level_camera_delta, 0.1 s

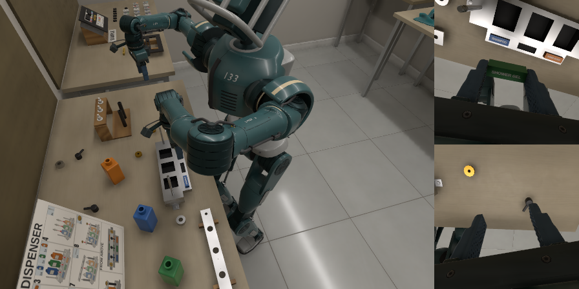R -330 622 975, 0 100 0, -52 0 86, 58. L -148 672 581, 1 100 0, -35 1 94, 49. Base. Camera 1687, -1 74 67, 100 2 0

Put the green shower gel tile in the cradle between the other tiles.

R500500500500500500500 L494544545501505500498 B500500500
